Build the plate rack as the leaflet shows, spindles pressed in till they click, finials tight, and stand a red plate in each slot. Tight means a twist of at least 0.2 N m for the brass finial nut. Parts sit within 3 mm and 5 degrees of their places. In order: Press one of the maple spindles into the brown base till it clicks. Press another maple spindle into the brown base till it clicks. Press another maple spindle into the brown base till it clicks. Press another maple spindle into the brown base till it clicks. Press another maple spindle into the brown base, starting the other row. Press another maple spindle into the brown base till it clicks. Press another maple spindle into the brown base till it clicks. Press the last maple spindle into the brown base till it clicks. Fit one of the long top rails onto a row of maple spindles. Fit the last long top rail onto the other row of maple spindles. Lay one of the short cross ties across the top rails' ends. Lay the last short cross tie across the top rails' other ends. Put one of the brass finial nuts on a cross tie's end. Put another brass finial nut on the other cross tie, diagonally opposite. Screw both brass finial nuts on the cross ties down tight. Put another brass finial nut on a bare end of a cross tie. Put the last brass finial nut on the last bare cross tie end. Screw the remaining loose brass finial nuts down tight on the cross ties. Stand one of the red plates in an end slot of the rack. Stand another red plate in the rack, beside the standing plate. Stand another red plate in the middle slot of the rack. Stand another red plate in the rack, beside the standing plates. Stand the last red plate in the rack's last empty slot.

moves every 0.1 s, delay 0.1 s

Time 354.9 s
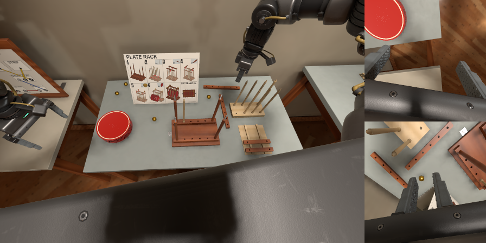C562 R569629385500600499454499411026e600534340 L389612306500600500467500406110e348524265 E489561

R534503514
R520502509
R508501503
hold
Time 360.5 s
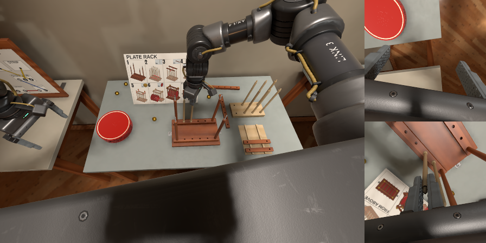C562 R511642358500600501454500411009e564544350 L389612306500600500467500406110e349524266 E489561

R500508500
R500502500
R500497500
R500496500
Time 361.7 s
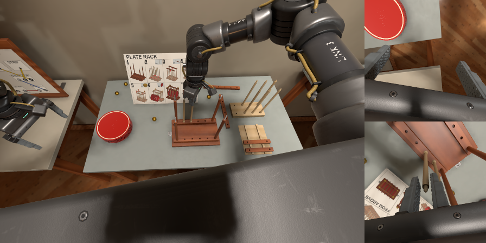C562 R511641358500600501454501411025e564544349 L389612306500600500467500406110e348524265 E489561

hold
hold
R500495500
R500484500
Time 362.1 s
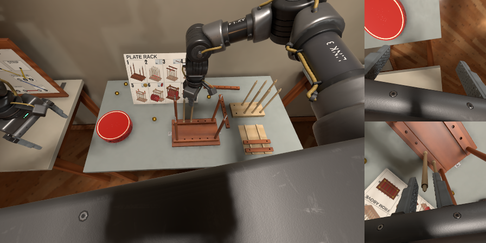C562 R511641358501600500454501411026e564543349 L389612306500600500467500406110e349524265 E489561

R503472500e505477498
R508463501
R520464504
R536474507
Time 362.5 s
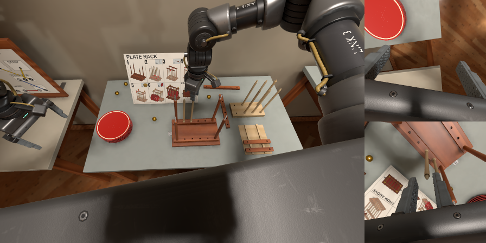C562 R513629358501600501454501411026e566535349 L389612306500600500467500406110e349524266 E489561

R549485510499500500500
R554490511
R552492511e544492488
R546494509e537494488
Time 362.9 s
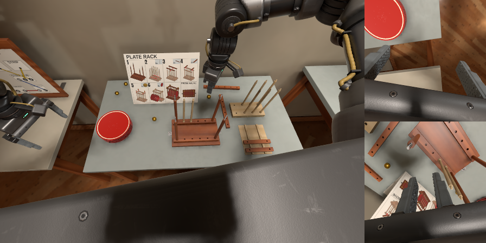C562 R532622362500600500454500411026e583530345 L389612306500600500467500406110e348524265 E489561

R536496507e530495489
R526498505
R527501506
R537505509
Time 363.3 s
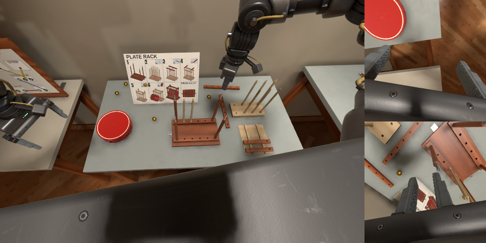C562 R546621365500600500454500411026e596528341 L389612306500600500467500406110e349524266 E489561

R548508510
R554510510
R554510510e532507483
R554511511e529505483
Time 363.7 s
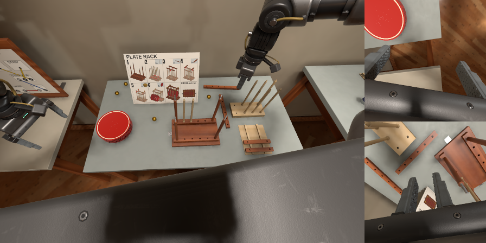C562 R566624369500600500454500411026e608531336 L389612306500600500467500406110e348524265 E489561

R552510512e525505484
R552510511e522506485
R545509509e517506488
R534507507
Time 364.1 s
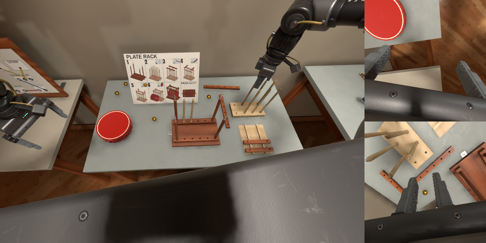C562 R587628374500600500454500411026e618533329 L389612306500600500467500406110e349524265 E489561

R520504504
R508501501
hold
hold
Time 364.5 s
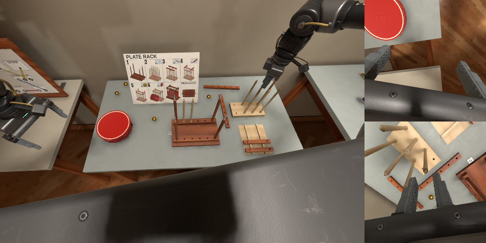C562 R594630375500600500454500411026e621535327 L389612306500600500467500406110e348524265 E489561

hold
R500510500
R500520501500500501500
R500529501
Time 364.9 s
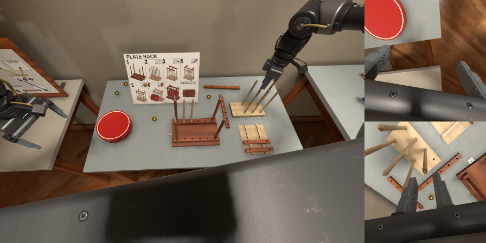C562 R595632375501600500454500411026e621535328 L389612306500600500467500406110e349524266 E489561

R499532500e500523503
R499528500
R500520500501500500474
R500511500501500500500
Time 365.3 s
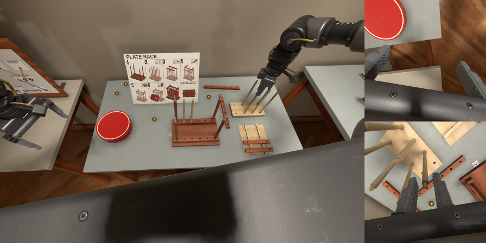C562 R594644375500600500454500411026e620544329 L389612306500600500467500406110e348524265 E489561

R500505499
hold
hold
R501502500
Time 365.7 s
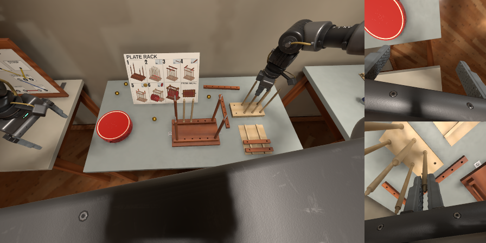C562 R594646376500600500454500411009e620546330 L389612307500600500467500406110e349524266 E489561

hold
hold
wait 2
R501491500
R500480500
